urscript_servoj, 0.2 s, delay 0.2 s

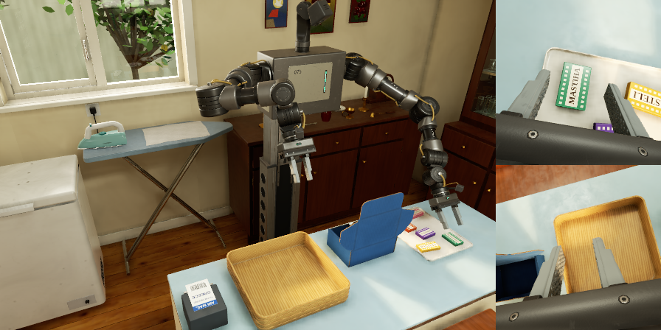R joints 92 45 -82 110 -83 -26 -28, 615 -292 1230, 56 0 -83, 0 -100 0, 34. L joints 59 41 -104 65 -7 -22 -78, 678 392 894, 68 -1 -73, -1 -100 0, 65. Torso joints 938. Base. Camera 1467 -809 1795, -83 32 -47, 37 93 -1
servoj([1.6142, 0.7782, -1.4290, 1.9142, -1.4557, -0.4474, -0.4895]) # right
rq_move(176) # right
servoj([1.0259, 0.7143, -1.8110, 1.1398, -0.1215, -0.3803, -1.3561]) # left
rq_move(104) # left
set_torso([0.938])
set_base([0.000, 0.000, 0.0000])

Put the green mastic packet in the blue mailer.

servoj([1.6139, 0.7774, -1.4292, 1.9125, -1.4552, -0.4474, -0.4905]) # right
servoj([1.0154, 0.7078, -1.8109, 1.1229, -0.1045, -0.3745, -1.3592]) # left
set_base([0.000, 0.000, -0.0001])
